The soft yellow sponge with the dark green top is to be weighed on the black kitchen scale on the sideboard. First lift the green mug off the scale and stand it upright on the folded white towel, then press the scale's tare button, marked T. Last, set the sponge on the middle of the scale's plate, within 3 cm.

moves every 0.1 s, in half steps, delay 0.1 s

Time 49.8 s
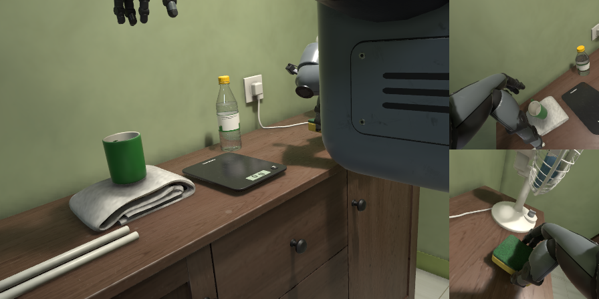C517 R564573513488598518583500556057t517506624i527580624m506580624r485577621e609527422 L468493434500600500567499426096t517513622i529394623m506393625r482393621e448462335

R410486447499484498500t501513500i499492500m500495500r500497499e478508502
R403500445499484498500t500511499m500495499r500496499e468512502
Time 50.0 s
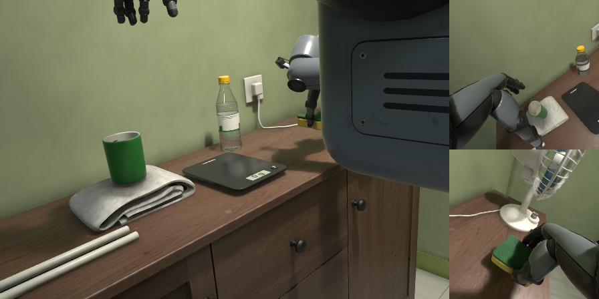C517 R555569507487598517579499561050t517510624i526576624m506577624r485574621e608528422 L468493434500600500567499426096t517513622i529394623m506393625r482393621e448462335

R405500446500484500500t500507500m500495500r500495500e464514501
R405500443498484501500t500505500m500495500r501494500e460514499
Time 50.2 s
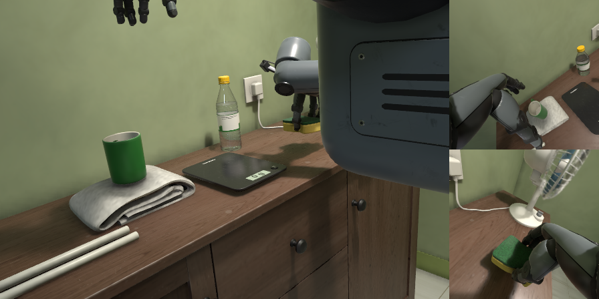C517 R544569501487598516575499566046t517512624i526575625m506576624r485573621e605529422 L468494434500600500567499426096t517513622i529394623m506393625r482393621e448462335

R408500444498486501500t500504499e456512500
R406500445500486500500t500504500r500495500e453512500
